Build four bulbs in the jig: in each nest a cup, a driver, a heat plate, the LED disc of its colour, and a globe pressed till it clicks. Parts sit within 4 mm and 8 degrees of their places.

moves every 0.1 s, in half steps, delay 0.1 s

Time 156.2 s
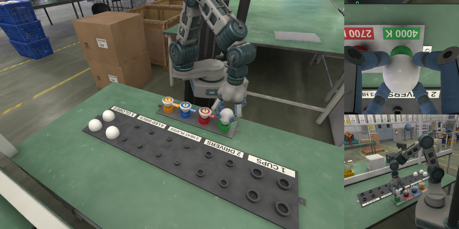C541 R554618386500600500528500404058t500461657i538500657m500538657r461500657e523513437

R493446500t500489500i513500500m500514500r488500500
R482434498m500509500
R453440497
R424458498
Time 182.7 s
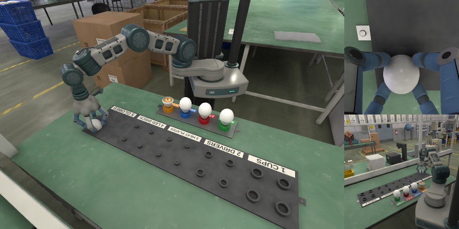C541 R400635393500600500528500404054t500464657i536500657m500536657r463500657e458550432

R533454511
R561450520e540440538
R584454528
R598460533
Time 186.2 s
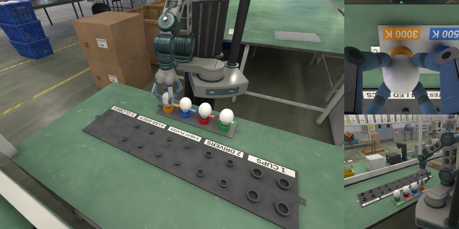C541 R489620423500600500528500404053t500464656i535500657m500536657r463500657e509509475

R500528503e494506485
R500530503e493504480
R500532503
hold
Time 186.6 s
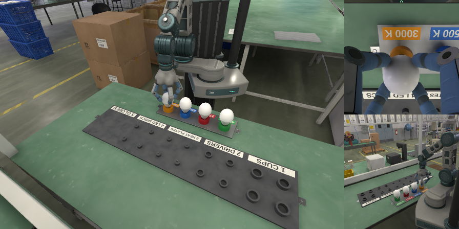C541 R489621423499600499528499404053t500464656i535500656m500536656r463500657e509510475

R500516503
R501504504
R500496503
R501492502
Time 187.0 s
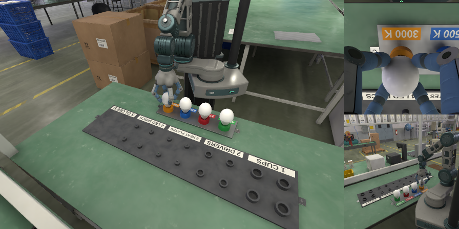C541 R489621423500600499528500404053t500463656i535500656m500535656r462500657e509510475

R501492502
Ri479500492r522500492
hold
hold
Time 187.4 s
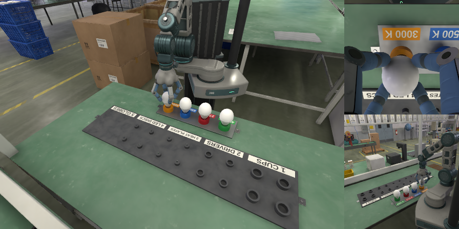C541 R489620423500600500528500404053t500463656i534500656m500535656r462500657e509510476

R500498500t500507498i489500497m500489497r511500497
R500496500t500499500i499500500m500499500r499500500
R500496500t500498500i502500500m500502500r498500500
R500494500t500496500i504500500m500504500r496500500
R500482500t500490500i513500500m500512500r490500500
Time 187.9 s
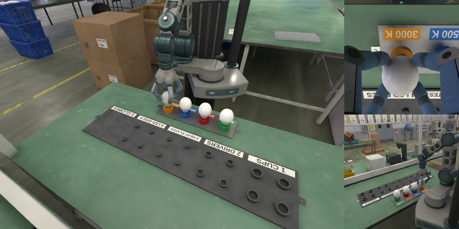C541 R489619423500600500528500404059t500460657i537500657m500538657r459500657e510510477

R500466500t500488500i514500500m500514500r488500500
R500444500m500510500r492500500
R503426498
R518416484t500499500i502500500
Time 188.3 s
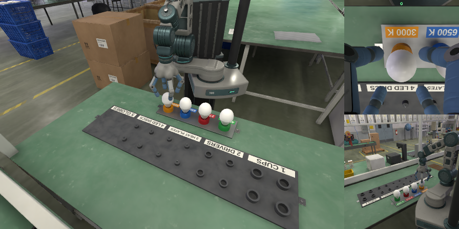C541 R489610423500600500528500404082t500449657i550500657m500550657r449500657e511510481

R535414473t500500501
R549420462
R560426457
R565432453
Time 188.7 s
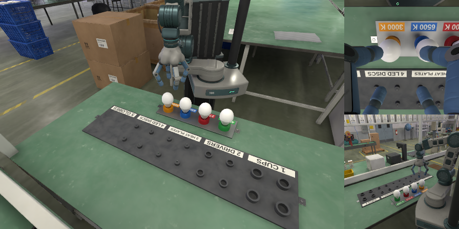C541 R499590416499600500528500404083t500449658i551500657m500551657r449500657e512510486

R563440454
R552454463
R535470473
R518486484
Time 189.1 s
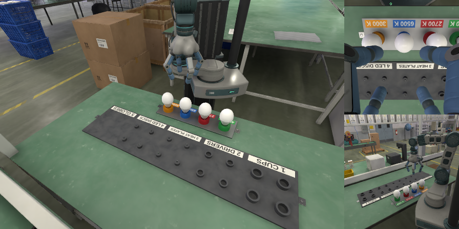C541 R509580408499600500528500404083t500449658i551500657m500551657r449500657e509510480

R506496495
hold
hold
hold
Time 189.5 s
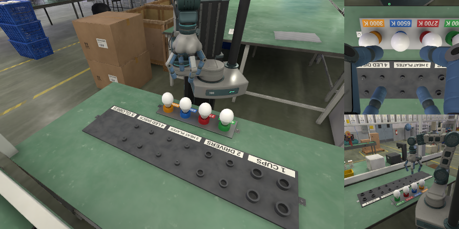C541 R510579408500600500528500404083t500449658i551500657m500551657r449500657e509510479

hold
hold
hold
hold
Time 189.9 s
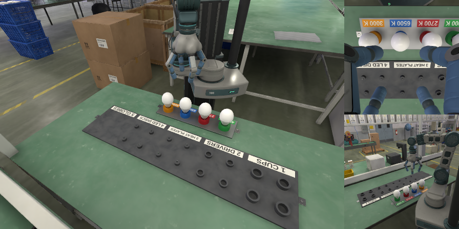C541 R510579407500600500528500404083t500449658i551500657m500551657r449500657e509510480

hold
hold
hold
hold
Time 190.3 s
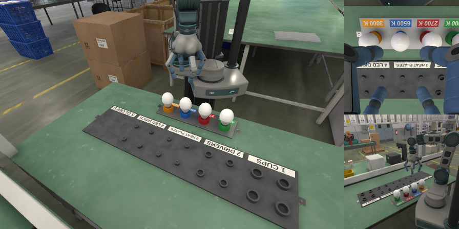C541 R510579407500600500528500404083t500449658i551500657m500551657r449500657e509510480

done
